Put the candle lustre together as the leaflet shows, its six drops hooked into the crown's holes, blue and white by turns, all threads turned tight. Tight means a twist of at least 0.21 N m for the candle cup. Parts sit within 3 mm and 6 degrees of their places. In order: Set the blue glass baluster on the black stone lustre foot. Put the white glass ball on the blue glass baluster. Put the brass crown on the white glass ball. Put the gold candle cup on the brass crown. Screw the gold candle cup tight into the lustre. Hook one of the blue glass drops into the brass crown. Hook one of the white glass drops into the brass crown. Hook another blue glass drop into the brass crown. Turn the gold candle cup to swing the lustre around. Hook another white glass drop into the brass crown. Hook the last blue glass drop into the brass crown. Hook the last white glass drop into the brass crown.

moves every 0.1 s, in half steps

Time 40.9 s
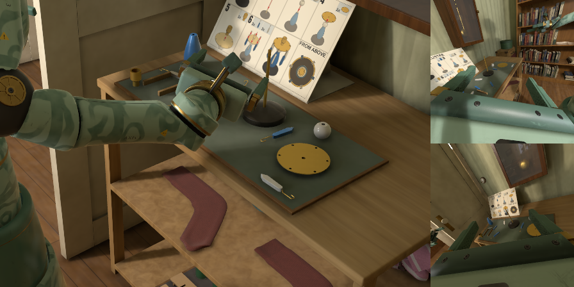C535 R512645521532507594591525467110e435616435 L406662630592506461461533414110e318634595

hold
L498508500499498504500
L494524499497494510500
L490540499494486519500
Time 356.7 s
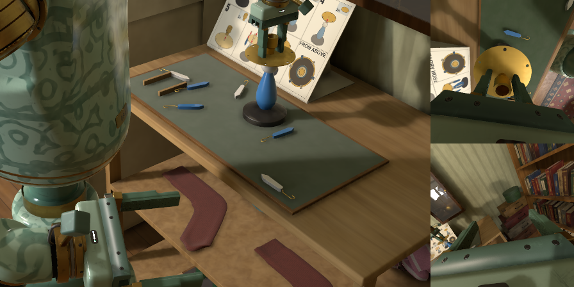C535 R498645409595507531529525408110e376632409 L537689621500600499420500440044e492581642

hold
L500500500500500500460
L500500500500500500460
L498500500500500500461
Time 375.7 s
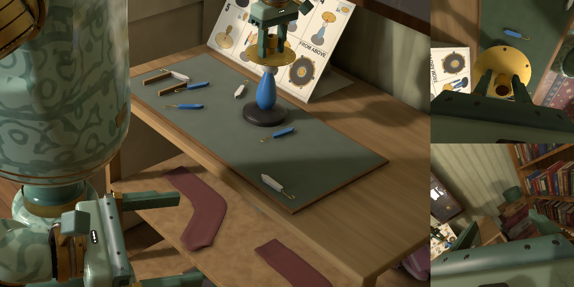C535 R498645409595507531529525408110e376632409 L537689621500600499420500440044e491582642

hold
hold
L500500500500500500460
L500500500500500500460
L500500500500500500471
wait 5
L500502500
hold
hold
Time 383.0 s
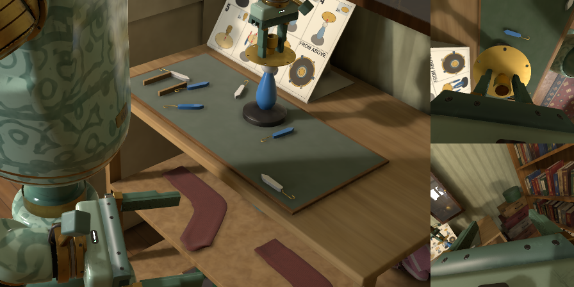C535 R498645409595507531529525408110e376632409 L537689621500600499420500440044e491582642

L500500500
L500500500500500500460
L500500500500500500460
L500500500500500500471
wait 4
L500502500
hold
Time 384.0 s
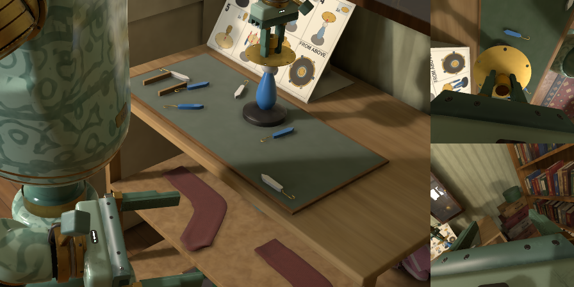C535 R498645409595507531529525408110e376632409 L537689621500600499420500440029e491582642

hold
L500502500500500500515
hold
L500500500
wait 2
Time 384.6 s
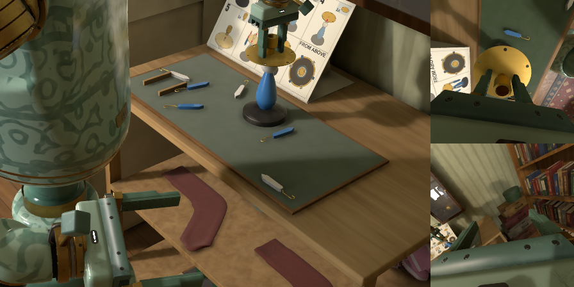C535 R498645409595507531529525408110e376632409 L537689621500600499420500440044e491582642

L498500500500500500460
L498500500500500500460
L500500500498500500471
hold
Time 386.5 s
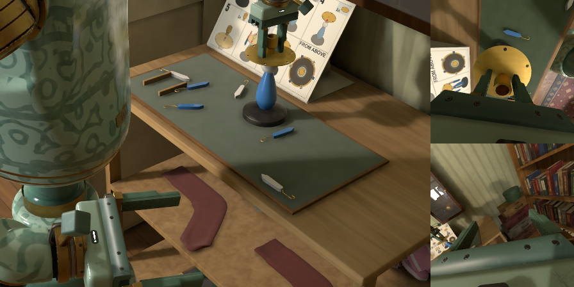C535 R498645409595507531529525408110e376632409 L537689622500600499420500440044e491582643

L500500500500500500460
L500500500500500500468
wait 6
L500502500
hold
hold
L500502500500500500515
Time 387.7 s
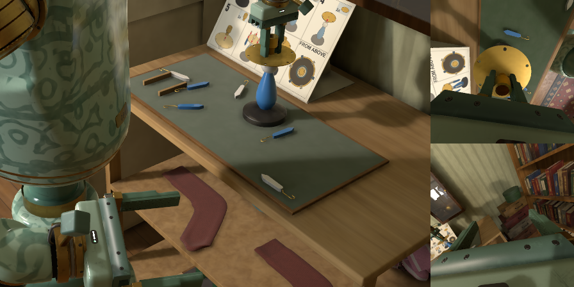C535 R498645409595507531529525408110e376632409 L537689621500600499420499440029e491582642

hold
L500500500
hold
hold
L500500500500500500460
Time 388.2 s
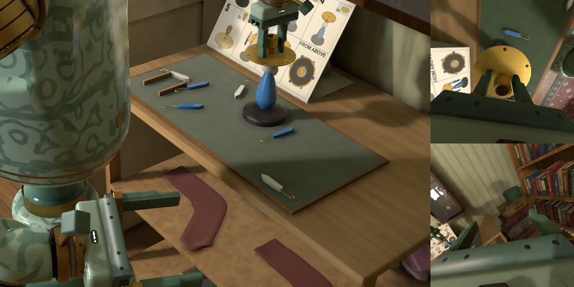C535 R498645409595507531529525408110e376632409 L537689621500600499420500440042e491582642

L500500500500500500460
L500500500500500500471
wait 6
L500502500
hold
hold
L500502500500500500515
hold
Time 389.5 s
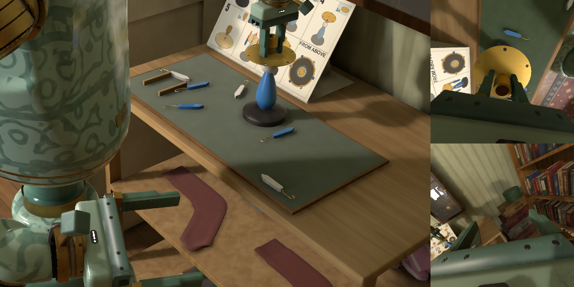C535 R498645409595507531529525408110e376632409 L537689621500600499420500440043e491582642

L498500500
hold
hold
hold
L500500500500500500460
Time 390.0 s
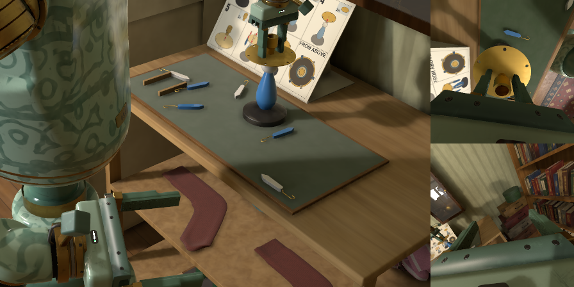C535 R498645409595507531529525408110e376632409 L537689621500600499420500440044e491582642

L500500502500500500460
L500500502500500500460
L498500500500500500490
L498500500500500500490
L500500500500500500490
hold
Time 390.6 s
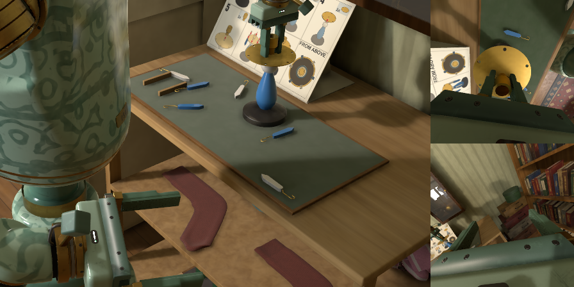C535 R498645409595507531529525408110e376632409 L537689621500600499420500440029e491582642

hold
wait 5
L498502500500500500515
L498500500
hold
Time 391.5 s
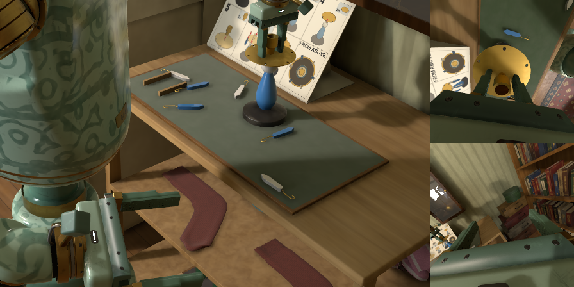C535 R498645409595507531529525408110e376632409 L537689621500600499420500440044e491582642

hold
hold
L500500500500500500460
L500500502500500500460
L500500502500500500468
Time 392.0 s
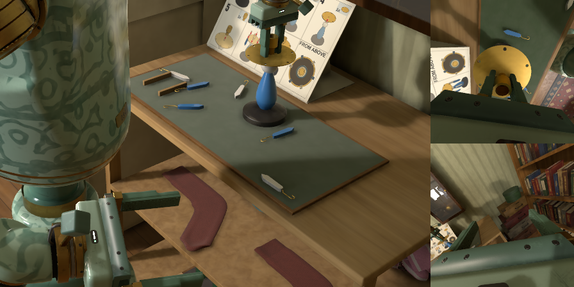C535 R498645409595507531529525408110e376632409 L537689621500600499420499440029e491582642

L500500500
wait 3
L500502500
hold
hold
L500502500500500500515
hold
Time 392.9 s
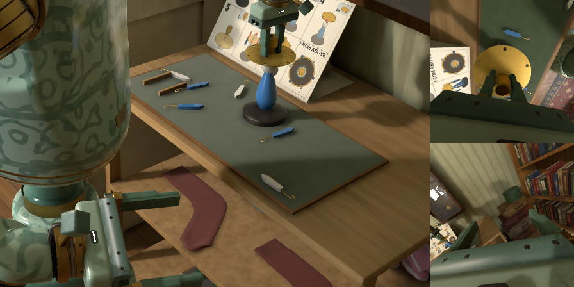C535 R498645409595507531529525408110e376632409 L537689621500600499420500440037e491582642

L500500500
hold
L500500500500500498460
L500500500500500498460
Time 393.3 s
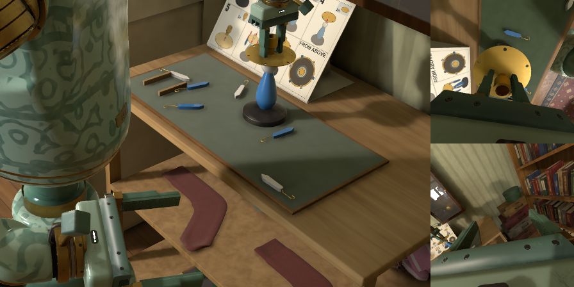C535 R498645409595507531529525408110e376632409 L537689621501600499420500440029e491582642

L498500500500500500464
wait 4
L500502500
hold
hold
hold
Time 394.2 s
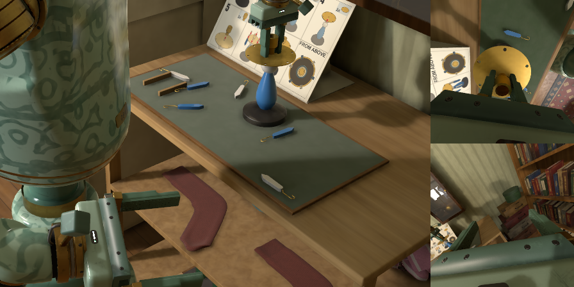C535 R498645409595507531529525408110e376632409 L537689621500600499420500440029e491582642

L498502500500500500515
L498500500
hold
hold
L500500500500500500460
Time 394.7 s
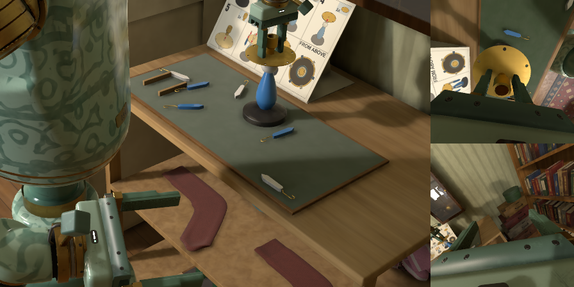C535 R498645409595507531529525408110e376632409 L537689621500600499420500440044e491582642

L500500502500500500460
L500500502500500500461
L500500500
hold
hold
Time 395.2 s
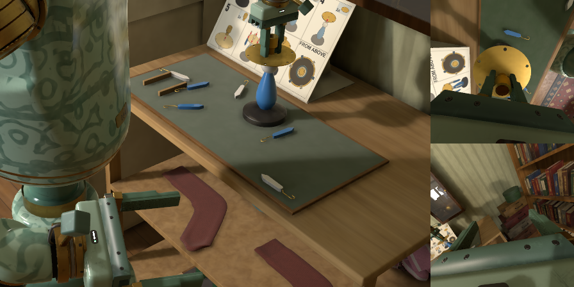C535 R498645409595507531529525408110e376632409 L537689621500600499420500440029e491582642

hold
L500502500
hold
hold
L500502500500500500515
hold
L500500500
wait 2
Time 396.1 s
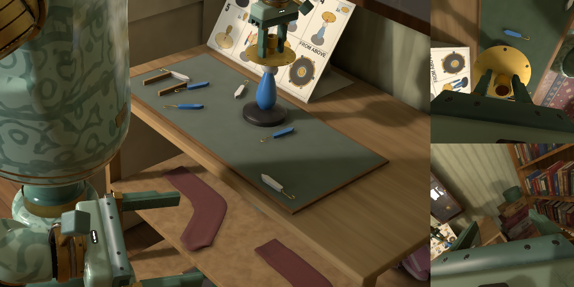C535 R498645409595507531529525408110e376632409 L537689621500600499420500440044e491582642

L500500500500500500460
L500500500500500500460
L500500500500500500465
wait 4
L500502500
hold
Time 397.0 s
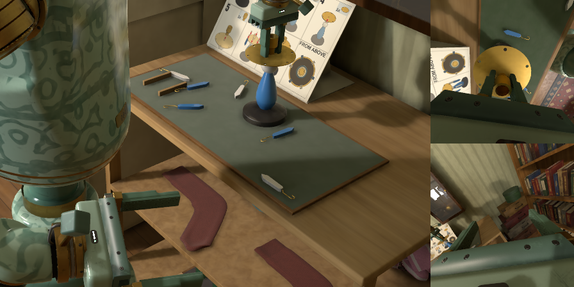C535 R498645409595507531529525408110e376632409 L537689621500600499420500440029e492582642

hold
L500502500500500500515
hold
L498500500
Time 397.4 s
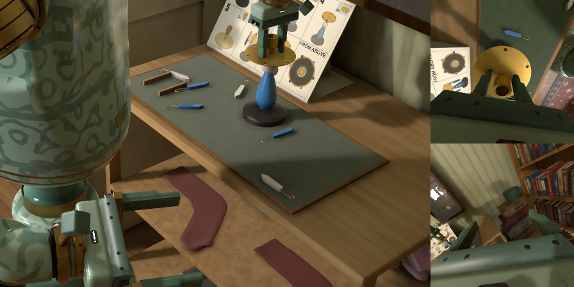C535 R498645409595507531529525408110e376632409 L537689621500600499420500440044e492582642

hold
hold
hold
L500500500500500500460
L500500500500500500460
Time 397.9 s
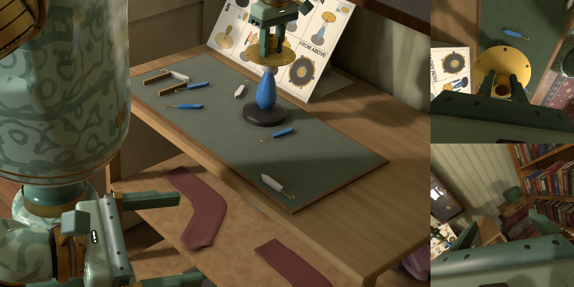C535 R498645409595507531529525408110e376632409 L537689621500600499420500440029e491582642

L500500500500500500467
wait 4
L500502500
hold
hold
L500502500500500498515
L500500500
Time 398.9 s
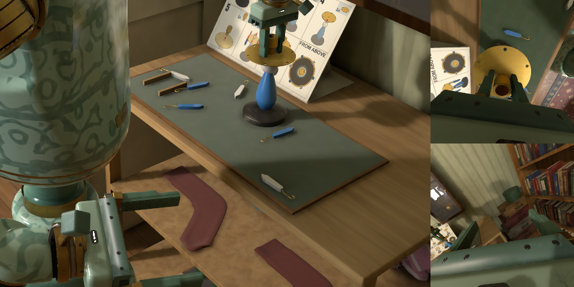C535 R498645409595507531529525408110e376632409 L537689621500600499420500440044e491582642

hold
L500500502500500500500
L500500500500500500460
L500500500500500500460
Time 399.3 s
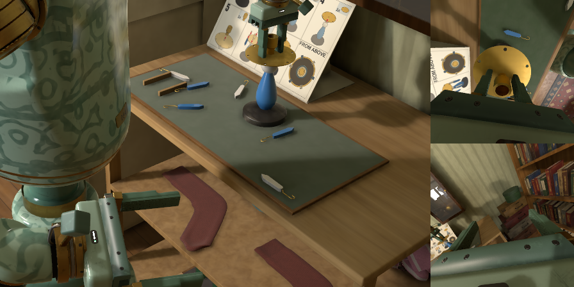C535 R498645409595507531529525408110e376632409 L537689621500600499420500440029e491582642

L500500500500500500460
L500500500500500500490
L500500500500500500490
L500500500500500500490
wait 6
L500502500
hold
hold
L500502500500500500515
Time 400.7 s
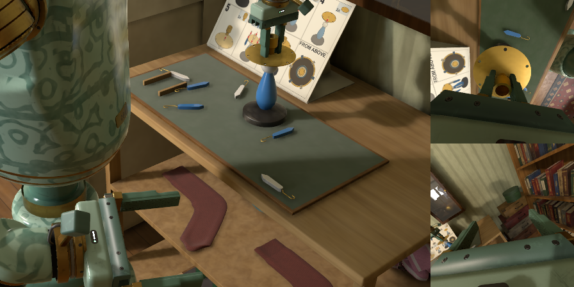C535 R498645409595507531529525408110e376632409 L537689621500600499420500440031e491582642

hold
L498500502
hold
hold
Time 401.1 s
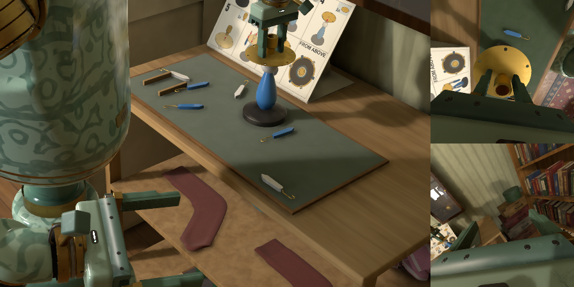C535 R498645409595507531529525408110e376632409 L537689622500600499420500440044e491582642

L500500500
L500500500500500500460
L500500500500500500460
L500500500500500500470
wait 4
L500502500
hold
hold
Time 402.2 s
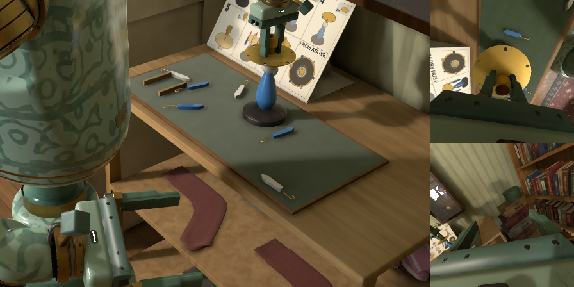C535 R498645409595507531529525408110e376632409 L537689622500600499420500440029e491582642

L500502500500500500515
hold
L500500500
hold
hold
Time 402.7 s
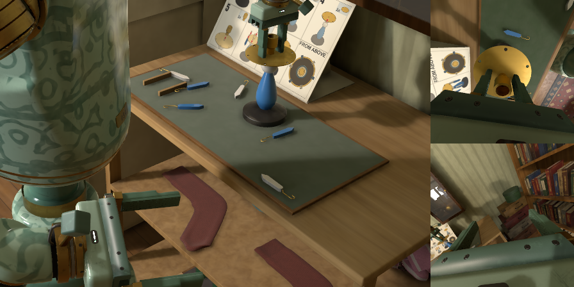C535 R498645409595507531529525408110e376632409 L537689622500600499420500440044e491582642

L498500500500500500460
L498500500500500500460
L500500500500500500471
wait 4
L500502500
hold
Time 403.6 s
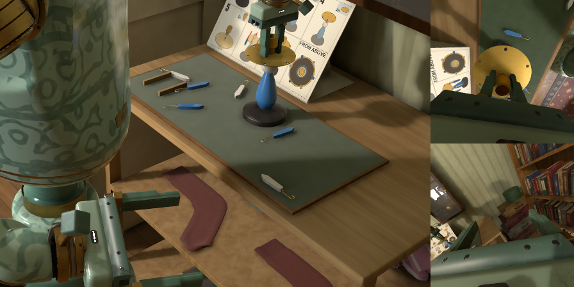C535 R498645409595507531529525408110e376632409 L537689621500600499420500440029e491582642

hold
hold
L500502500500500500515
L500500500
hold
